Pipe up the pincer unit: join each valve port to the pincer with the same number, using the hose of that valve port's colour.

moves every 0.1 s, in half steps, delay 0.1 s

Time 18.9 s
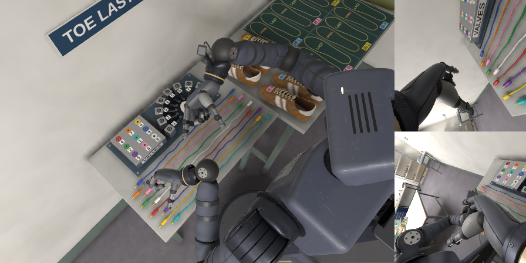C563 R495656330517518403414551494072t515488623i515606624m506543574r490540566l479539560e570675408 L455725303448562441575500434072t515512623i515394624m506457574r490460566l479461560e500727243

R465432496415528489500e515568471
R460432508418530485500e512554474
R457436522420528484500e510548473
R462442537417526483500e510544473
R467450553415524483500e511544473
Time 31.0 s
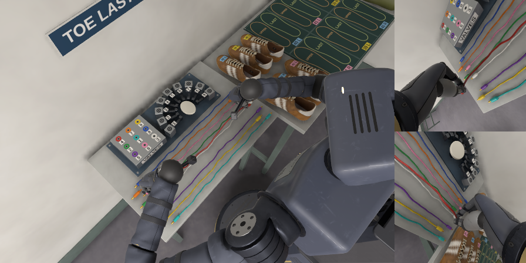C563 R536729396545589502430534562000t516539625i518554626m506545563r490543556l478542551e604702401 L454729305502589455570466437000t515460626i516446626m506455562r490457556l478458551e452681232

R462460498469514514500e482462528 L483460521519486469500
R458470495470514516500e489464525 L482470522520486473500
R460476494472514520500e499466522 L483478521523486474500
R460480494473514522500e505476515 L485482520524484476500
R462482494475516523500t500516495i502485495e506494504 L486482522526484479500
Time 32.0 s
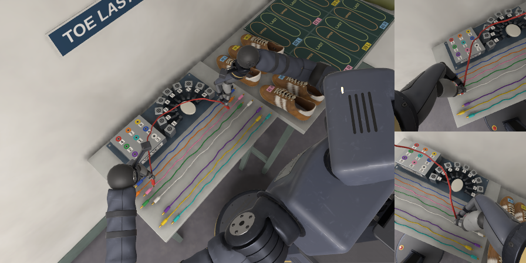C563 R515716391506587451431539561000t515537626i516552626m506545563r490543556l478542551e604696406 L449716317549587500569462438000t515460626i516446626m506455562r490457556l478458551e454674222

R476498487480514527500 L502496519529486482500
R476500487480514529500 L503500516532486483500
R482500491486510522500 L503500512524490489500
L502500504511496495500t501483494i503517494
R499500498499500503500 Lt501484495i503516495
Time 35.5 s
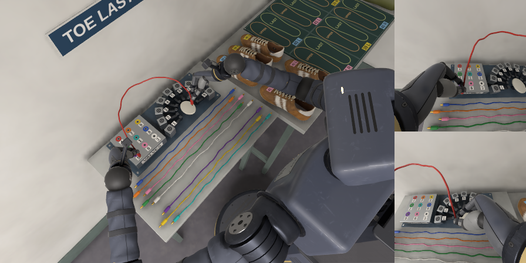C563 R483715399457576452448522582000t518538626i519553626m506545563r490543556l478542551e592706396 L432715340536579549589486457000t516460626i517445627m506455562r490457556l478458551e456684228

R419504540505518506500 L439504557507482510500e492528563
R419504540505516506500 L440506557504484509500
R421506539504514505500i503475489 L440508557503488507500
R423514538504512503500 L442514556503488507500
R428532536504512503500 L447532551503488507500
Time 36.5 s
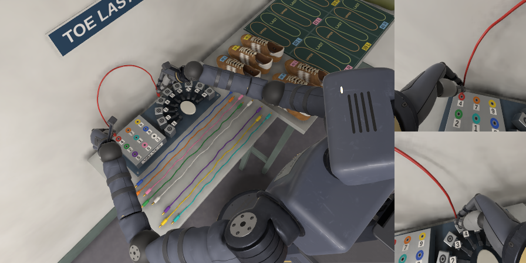C563 R447733417443576468466513593000t516539626i517553626m506545563r490543556l478542551e561699387 L403733366515578560597499477000t515459626i516444627m506455562r490457556l478458551e457698259

Rt501523491i503479491 Lt501483494i503519493r500500499
R502500499t500517494i502485494 Lt501485495i503517494
Rt500514495i501487495
Ri502486495
L502500499
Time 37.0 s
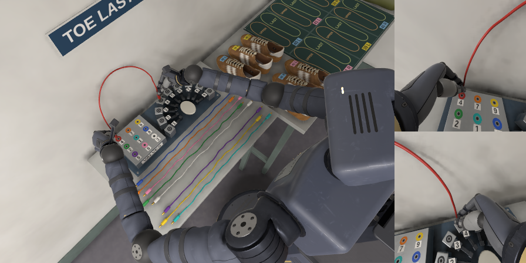C563 R447733417443576469466513593000t515539625i516555626m506545563r490543556l478542551e561699387 L403733366514578560597500477000t515459626i516444627m506455562r490457556l478458550e457698259

R501500502
hold
hold
hold
hold
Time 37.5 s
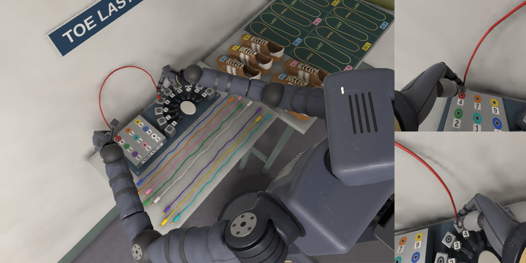C563 R447733417443576469466513593000t516539625i517555626m506545563r490543556l478542551e561699387 L404733366514578560597500477000t515459626i516444627m506455562r490457556l478458550e457699259

hold
hold
hold
hold
hold
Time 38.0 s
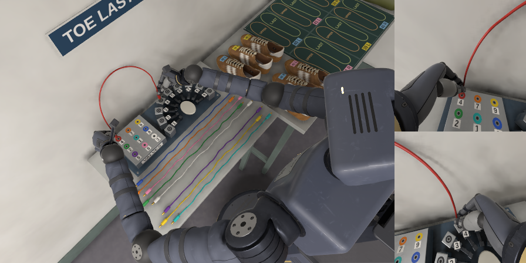C563 R447733417443576469466513593000t516539625i517555626m506545563r490543556l478542551e561699387 L403733366514578560597500477000t515459626i516444627m506455562r490457556l478458550e457699259

hold
hold
hold
hold
hold
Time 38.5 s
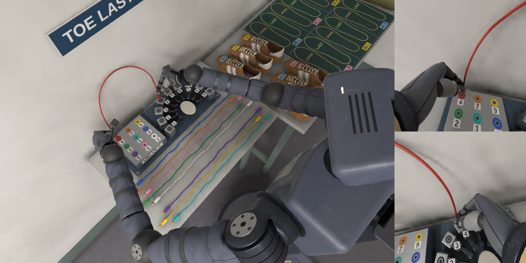C563 R447733417443576469466513593000t516539625i517555626m506545563r490543556l478542551e561699387 L403733366514578560597500477000t515459626i516444627m506455562r490457556l478458550e457699259

R503500501 L504500503
R505502502 L504500505
R505504502 L504502505
R503506501 L503504501
R501508502 L500508500
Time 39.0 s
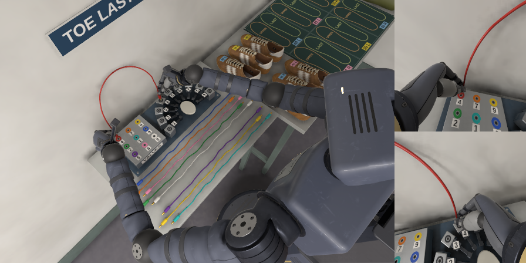C563 R448734418443576469466513593000t516539625i517555626m506545563r490543556l478542551e562700387 L404733367514578560597500477000t515459626i516444627m506455562r490457556l478458550e458699259

R500508500 L499508498
R501506497504500503500 L501508497503500501500
R502506495506500504500 L503506496505500502500
R506506493511500506500 L503506492508498503500
R507508492514500507500 L502508490509498505500
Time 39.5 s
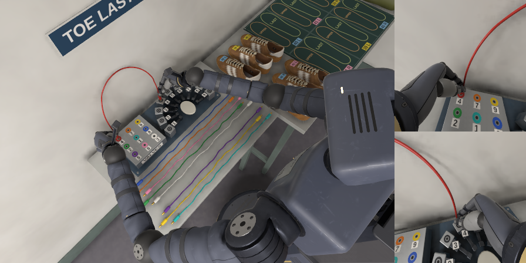C563 R448736417441575470466510593000t516539625i517555626m506545563r490543556l478542551e563701386 L404735366514577562597501477000t515459626i516444627m506455562r490457556l478458550e458700259

R504508494509500505500t500515495i502485495 L501508493t501484495i503518494
Rt500517494i502482494 Lt501482494i503521493
Rt501520493i503481493 Lt502479492i504523491
R499506503t502522492i504479492 Lt499481493i500520492
Rt502524490i504477490 Lt496485495i496516494
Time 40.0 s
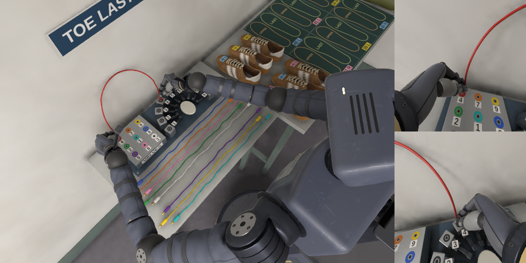C563 R449736416439575475466503594000t515539625i516553626m506545563r490543556l478542551e565704385 L404736365512575565598504478000t520460626i523445627m506455562r490457556l478458550e460702256

Rt502527489i505476489 Lt500482494i502519493
Lt502480493i504521492
Lt499481493
Lt498484495i499517494
Lt501483494i503519493
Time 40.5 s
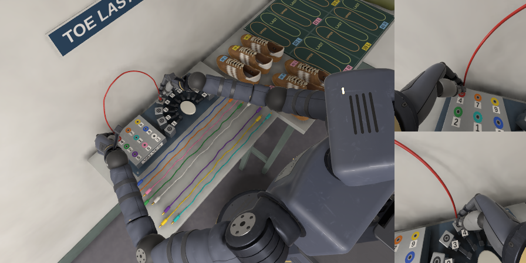C563 R449736416439575475466503594000t515539625i516554626m506545563r490543556l478542551e565704385 L404736365512575565598504478000t515459626i516445627m506455562r490457556l478458550e460702256

Lt502480493i504521492
Lt502479492i504522491
Lt502477491i505524490
Lt502475491i505526489
Lt502473489i505528487
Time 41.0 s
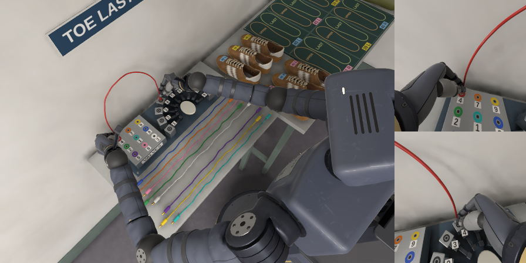C563 R449736416439575475466503594000t515539625i516554626m506545563r490543556l478542551e565704385 L405736365512575565598504478000t515459626i516445627m506455562r490457556l478458550e460702256

hold
R496510502504500489500 L499510503488500503500
R494516501509500476500 L498514505476500505500t502473489i505529487
R494522501512500468500 L499520507468500506500
R494526501511500466500 L498526505468498506500
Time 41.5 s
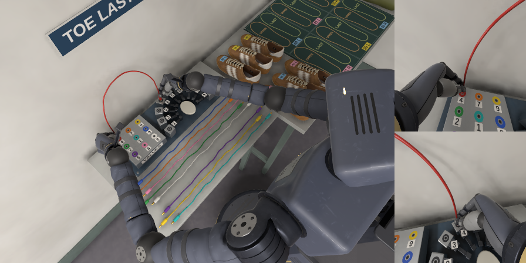C563 R448737416444580478466502594000t515539625i516554626m506545563r490543556l478542551e562702385 L405736365510580559597504478000t515459626i517444627m506455562r490457556l478458550e459701259

R496528502507500477500 L499526503478498504500
R499522503501500488500 L499520503489500501500t502476491i505527489
Rt502525490i505476490 Lt502478492i504525490m500500501r500500501l500500501
Rt502523491i504477491 Lt501484494i503518493m500500502
Rt502524490i505476490m500500501 Lt501488496i502514495m500501503r500501503l501501503
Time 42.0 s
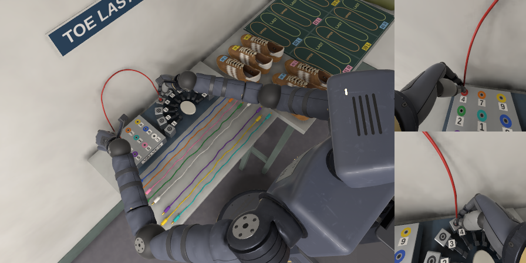C563 R448738416456588482466502594000t515539625i516554626m506545563r490543556l478542551e556697384 L405737366506588548597505478000t515459626i517445626m506455563r490457556l478458551e458699264

Rt502526489i505476489 Lt500488496m500501504r500501503
Lm500501504r500501503l501501503
Rm500500499 Lr500501502
Ri505475489 Li502515495m500500502r500501502l500501502
L498522501
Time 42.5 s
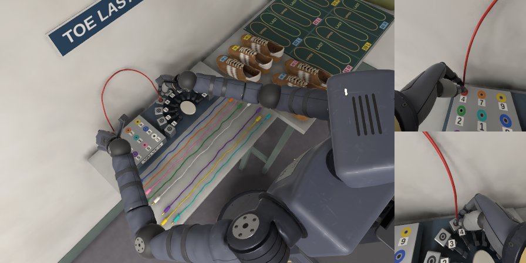C563 R448738416456588482466502594000t515539625i516554626m506545563r490543556l478542551e556697384 L405737366506588548597505478000t515459626i516444627m506456568r490459560l479460555e458699264

R501528502 L498528501
R501536502 L498536501
R502546504t502524490i505477490 L498546501
R502554504t501518493i503482493m500500501 L496554500e504506505
R502560504t500513496i502488496m500500502r500499502l501499502 L495562498
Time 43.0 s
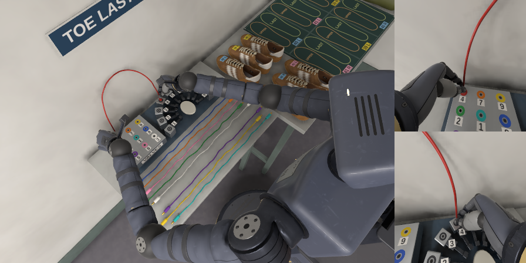C563 R448738416455588482466501594000t516539625i516554626m506545562r490543556l478542551e556697384 L405738366506587549597506478000t515460626i516445627m506456569r490459561l478460556e459700264

R500566504t500512497i502489497m500499504r500498503l501498503 L495568498
R498560505m500499504r500498504l501498503 L495568498
R499556503m500499504l500499502 L496558502
R497536504t500512496r500500502l500500502 L496536502
R497514504m500500502 L496514502
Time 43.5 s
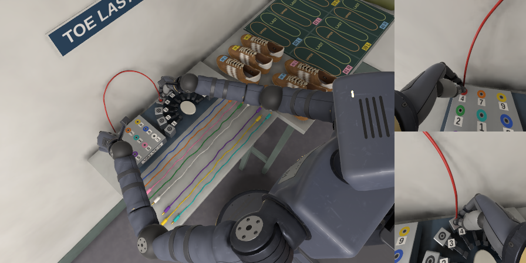C563 R448740416454587483466500594000t516538626i517553626m506544567r490541560l479540554e556698383 L405739366505587550597507478000t515460626i516445627m506456569r490459561l478460556e459700264

R497510504r500500501 L496510502
Rt500513496 L497512499
Rt500515495i501488496 Lt501486496i503515495
Rt500516495i501487495m500500499r500500499l501500499 L498514501t501485495i503516494
Rt500517495i502486495 L498514501t501484495i503518494m500500499r500500499l501500499
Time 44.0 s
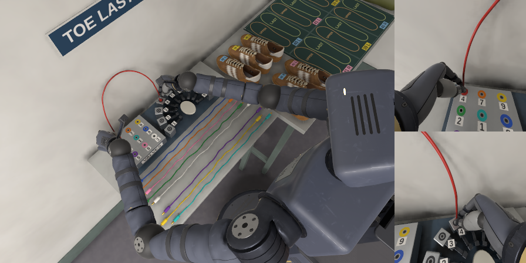C563 R448739417456588482466502594000t516538626i517553626m506544569r490541561l478540556e556698384 L404738366506588547597505478000t515460626i516445627m506456569r490459561l478460556e458699263

Rt501518494i503484494m500500498 Lt500482494i502519493l501499499
R501514502i503482493r500501499l500500499 Lt500481494i502520493m500500498r500499498
Rt501519493i503481493m500500498r500501498 Lt501480493i503521492l500499499
Rt502520492i504480492l500501499 Lt501479493i504522492m500500498l500500499
Rt502521492i504479492m500501498l500501499 Lt501477492i503522491r500500498l500500499
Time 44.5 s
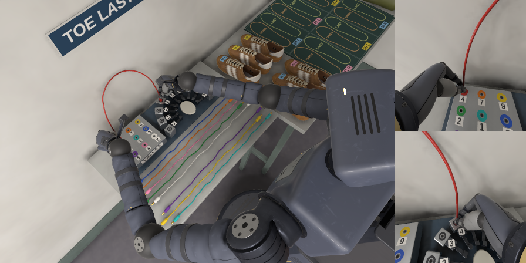C563 R448739416457588482466503594000t515539626i516554626m506544567r490542559l478540554e556698384 L404738366506588547597505478000t516460626i518446626m506456567r490458560l479459554e458699263

Rt502523491i504478491r500500499l500501499 Lt501476491i503523490m500499498l500500499
Ri504477490r500501498l500500499 Lt501475491i503525490l500499499
Rt502525490i504476490m500500499l500500499 Lt501475490i504527488r500499499l500499499
Rt502526489i504475489m500500498l500500499 Lt502474490i505528488m500500499r500499499l500499499
Rl500501499 Lt502473489m500500498r500499498l500500499
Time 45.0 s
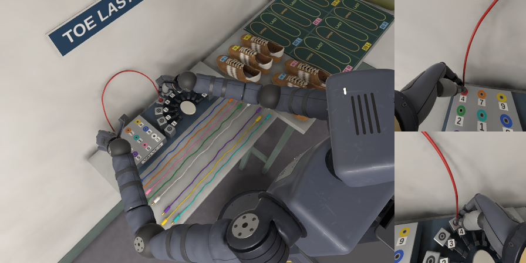C563 R448739417457588482466503594000t516539626i517554626m506545565r490543557l478541552e556698384 L404738366507588547597505478000t516459626i517445627m506455565r490458558l478459553e458699264

Rr500500499 Li505528487
hold
Rl501500499 Lt502473489l501500499
hold
hold
R501506502t502525489i504476489e503496507 L497504499t502474490i505528488
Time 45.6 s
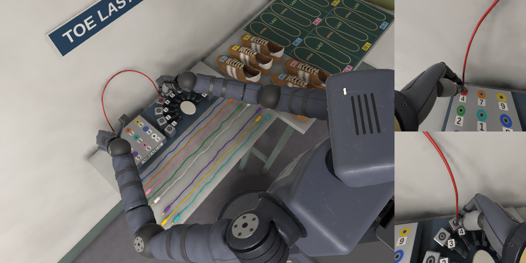C563 R448739417457588482466503594000t516539625i517553626m506545563r490543556l478542551e556698384 L405738366507588547597505478000t515459626i516444627m506455563r490457556l478459551e458699264

R501496502t501517493i502484493m500500502r500499502l500499501 L497496499t502483493i504520492m500500503r500501502l500501501
R504496503t500503498i500497498m500500506r500498507l501498505 L497496499t501498497i501505497m500500506r500502506l501501503
R511492504501500497500t500494499i500506499m500497509r500498506l501497506 L498492492496500502500t500507499i500496499m500501510r500501506l501502507
R533478509507496492500t500493499i500507499m500500504l500498506 L502476471489502505500t500508499i500494499r500501504
R554462512512492483500t499493500m500500502r500500502 L507460453482506508500t499508499i499494499m500501504r500500502
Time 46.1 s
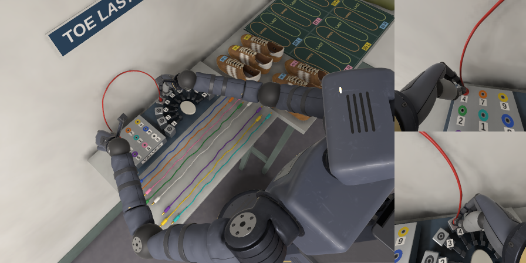C563 R450737417459589482466503594000t515537624i516556625m506543571r490541562l479539556e557697385 L404737364506589545597504477000t515463625i516443625m506456571r490459562l479461556e457699263

R563464508516492477500t500497500i499503500m500500502r500500502l500500503 L514462449475508512500t499504500i499497500m500500502r500500502l500500502
R559472503520490473500m500500502 L519474456469510514500t500501500l500500502
R560480501521488468500t500501500m500500502r500500502 L523482459467510515500t500499500r500500502
R564484499521488468500m500500502 L527484459467510515500e486476480
R569486496520488471500 L532486459467510515500r500501501
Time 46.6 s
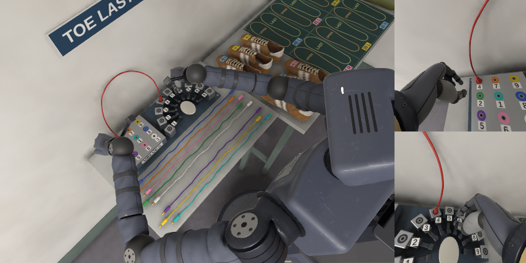C563 R469729419485599498456495590005t515533624i515561625m506543573r490540565l479539560e568697394 L409729350496598517594510467005t515468624i515439625m507456574r490459565l479461560e453692254

R572490493520490471500 L535488457467510515500r500501501
R572496493521490468500e531492523 L540494459467512515500
R571500491521488468500 L539500460466510516500
R571504491519488469500 L539506462466510516500
R570510489519490469500 L542510463467510515500
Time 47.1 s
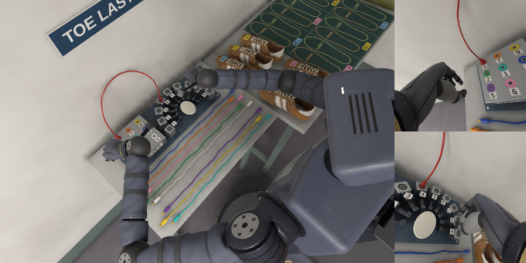C563 R490728418512598517445492583004t515533624i515561625m506543574r490541565l479539560e577696400 L419728337481597488588512454005t515467624i515439625m507456574r490460566l479461560e452689251

R568516490521490470500 L543514464467510515500
R566520489521488470500 L541518465467510515500
R561524489521488468500 L538524469467510515500
R557530489519490469500 L537532471467510515500
R552538489520490471500e515502504 L535538475467510515500
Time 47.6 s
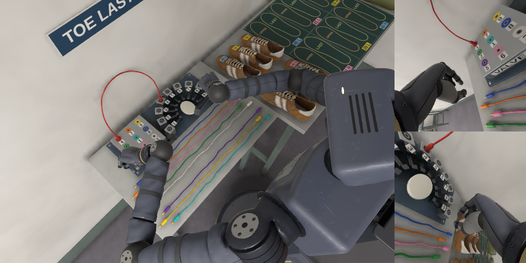C563 R506733416533588536436493576004t515533624i515561625m506543574r490541565l479539560e584697402 L428732328466587465582509444005t515467624i515439625m507456574r490460566l479461560e452690251

R548544489521490470500 L532542478467510515500e507514521
R540548490521488470500 L529548482467508515500e507516525
R532556492520490471500 L525556486467508515500
R523566493517492475500 L519568489473508513500
R515570495513494481500 L512572492480506509500
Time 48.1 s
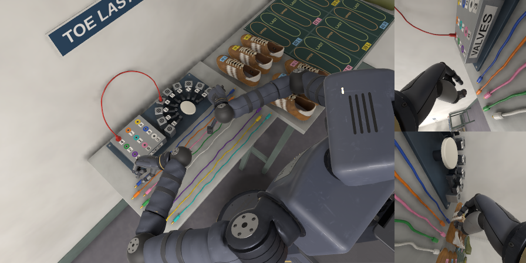C563 R518745415550568555427498569004t515533624i515561625m506543574r490541565l479539560e586699401 L435745322451567445576503435005t515467624i515439625m507456574r490460566l479461560e455695256

R509546496507496490500 L506546495487504506500
R501516497501498497500 L504516498
hold
hold
R500500500500500500500
hold
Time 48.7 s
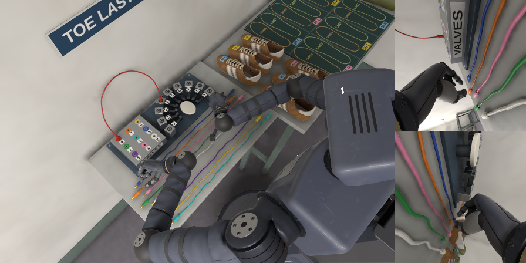C563 R520753414553562559426500567004t515533624i515561625m506543574r490541565l479539560e585702398 L436752321447561441575500434005t515467624i515439625m507456574r490460566l479461560e458700259

R506510504 L496512497
R512528512 L494532492502500499500
R517536517 L492540488
R514528516 L493530490
R510516511 L491516491
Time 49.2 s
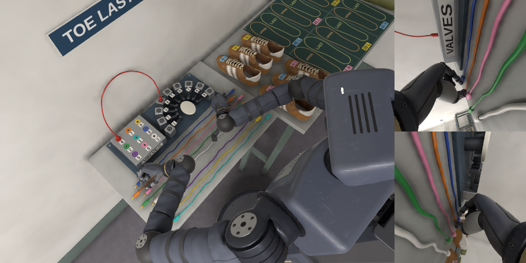C563 R522758417553561559426500567004t515533624i515561625m506543574r490541565l479539560e587703398 L435759319447562441575500434004t515467624i515439625m507456574r490460566l479461560e459701258

R508508507 L490506489
L489504485499500498500
L489502490
L493500494
hold
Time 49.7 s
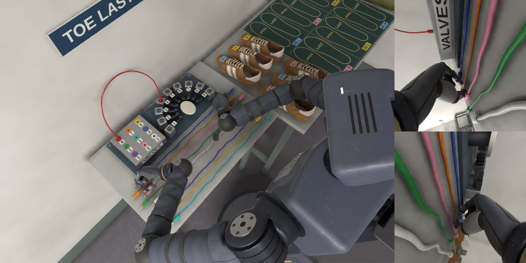C563 R523760418553561559426500567004t515533624i515561625m506543574r490541565l479539560e589704398 L433760317448562441575500433004t515467624i515439625m506456574r490460566l479461560e459700256

hold
hold
R500500500
hold
hold
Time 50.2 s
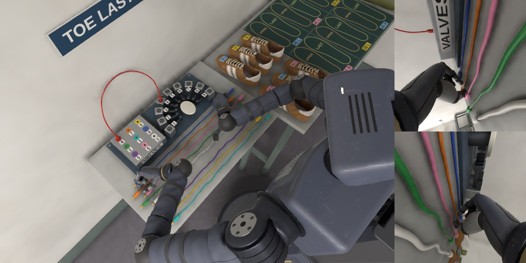C563 R523760418553562559426500567004t515533624i515561625m506543574r490541565l479539560e589704398 L433760317448562441575500433004t515467624i515439625m506456574r490460566l479461560e459700255

R500502500t500505500i500496500 L500502500t500496500i500504500
R500504500 L500504500
R500504500i500496500 Lt500496500i500505500
Rt500504500i501495500 Lt500496500i501506500
Rt500504500i501494500 Lt500496500i501507500
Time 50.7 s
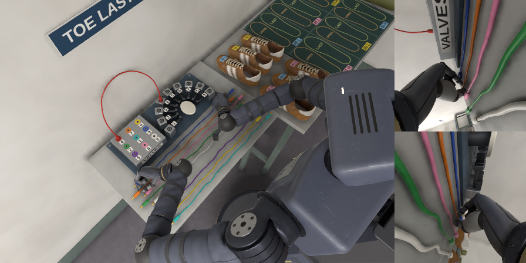C563 R523760418552561559426500567000t515538624i516559626m506543574r490541565l479539560e588704398 L432760317448562441575500433000t515463624i516442626m506456574r490460566l479461560e459700255

Rt500504500i501493500 Lt500496500i501508499
Rt500505500i501492499 Lt500495500i501509498
Rt500506500i501491498 L502504499t500494500
Rt500507499i502491497 Lt500495499i501506498
Rt501506497i502490497 Lt501489496i503514495m500500498r500500499l500500499
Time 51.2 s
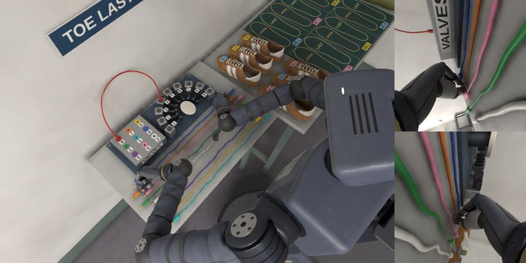C563 R523760418552561559426499567000t515541626i516556627m506543574r490541565l479539560e588704398 L433760317448562441575500433000t515460625i516444627m506456574r490460566l479461560e459701255

Rt501514494i503481493m500500498r500500498l500501498 Lt502482492i504523491m500500497r500500497l500500497
Rt502521491i505473489m500500497r500500497l501500497 Lt502477490i505528488m500500497
Rt502524490i505472488m500500497l501500497 Lt502477490m500500497r500500497l501500497
R502490499491500500500m500500497r500500497l501501497e506486513 L502490499502500490500m500500497r500500497l501499498e490486493
R500464500476500500500m500500497r500500497l501500497 L500464500504500476500m500500497l501499498e478468482
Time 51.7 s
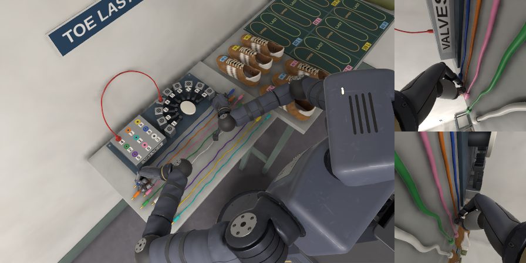C563 R523760418552562558426500567000t515540625i516555627m506543571r490540563l479539557e588704398 L433760317448562442575500433000t515460625i516445627m507456570r491460562l479461556e459701256

R496442502466502503500t502522491i504476490m500500497l500500498 L497442504507498468500t502479492i504524490m500500497r500500497l500500498
R496438500463502506500t501519493i503478492m500500497r499500497l500500498 L501438506510496464500t502482493i504522492m500500497l500500498
R494438496463504506500t501517494i503481493m500500497l500500498 L503438507510496464500t500488496i502515495m500500497r500499497l500500498
R494440496463506506500t500513496i501485495m500500497r500501497l500501498 L503440507510496464500m500500497l500499498
R491440495463508506500i500486495m500500497r500501498l500501498 L504438509510494464500m500500497
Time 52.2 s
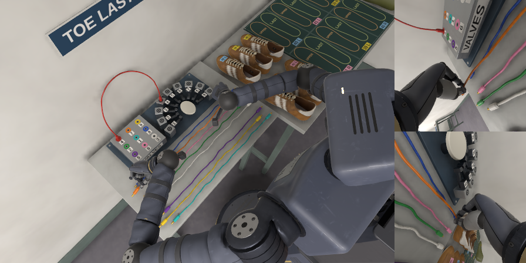C563 R522746417551579535427518565000t518539626i519554626m506543566r490540558l479540553e593697404 L434746318471579446573482434000t515462625i516446626m507456566r491460558l479460553e453692250

R489436494466508507500t499514495 L506436513510492464500m500499498r499499499l500499499
R489434494466508507500m500501498r500501499l500501499 L507436514511490466500t501487496r499499499l500499499
R490438493465510510500e495476513 L509438515513490465500m500499499
R489444494466512512500m500501499r500502499 L510444517515488466500r500499499
R489450496468512511500 L510450517516486468500e492482502
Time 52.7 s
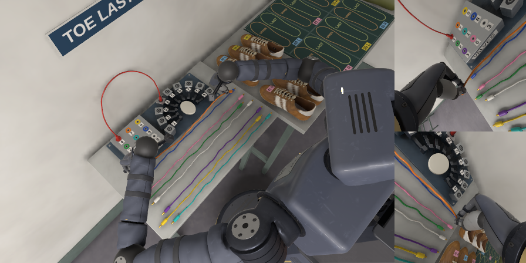C563 R519729414545589503430533563000t516539625i517554626m506544563r490542556l478541551e593691408 L437729322502589455570466437000t515462625i516446626m507455563r490458557l478458551e450685248

R489458496468514513500 L511460519517486470500r500499499
R489468496470514516500 L510468522520486473500
R491478495472514520500 L513476523521486475500
R491480495473516522500 L515480522524486476500
R490482493475516523500 L516484519525486477500
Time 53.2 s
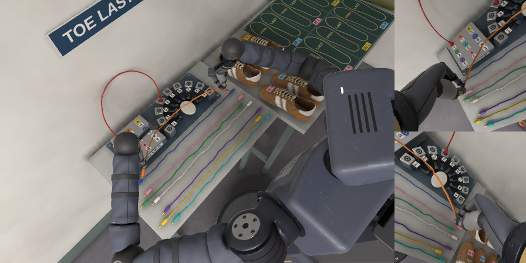C563 R515720411530591472432541561000t516539625i517554626m506545563r490543556l478541551e594690409 L441720329531591474568459439000t515462625i516446626m507455562r490457556l478458551e449683248

R489486492476516524500 L516486519526484479500
R489488492477514526500 L516488519528484480500
R489488492477514526500 L516490519529486482500
R490490489477514526500 L517492517529486482500
R490494487480514527500 L517494517529486482500
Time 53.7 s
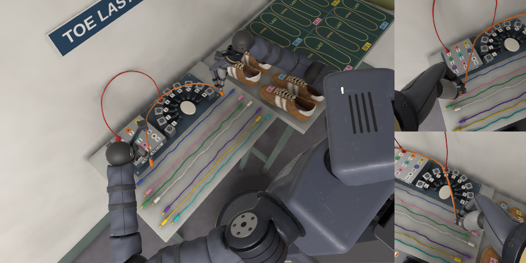C563 R511716408500585448431538561000t516539625i517554626m506545563r490543556l478541551e602696406 L447716336551586506569463438000t515461625i516446626m507455562r490457556l478458551e452686240

R489498485480514527500 L517496517531486481500
R489500485480514527500 L517498517532488483500
R493500490484510523500 L512500512524490489500
L505500506511496495500
hold
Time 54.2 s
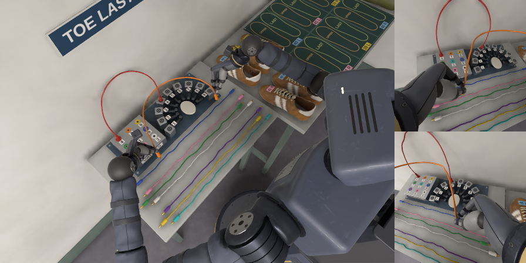C563 R508715404478575437430533563000t516539625i517554626m506545563r490543556l478541551e608703401 L450715340559575529571468437000t515461625i516446626m507455562r490457556l478458551e456689234

R498500501
R498500501500500500500
hold
hold
hold
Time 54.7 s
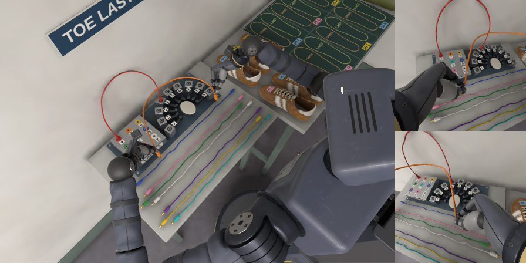C563 R508715405478574437430533563000t516539625i517554626m506545563r490543556l478541551e608703401 L450715341559575529571468437000t515461625i516446626m507455562r490457556l478458551e456690234

hold
hold
hold
hold
hold
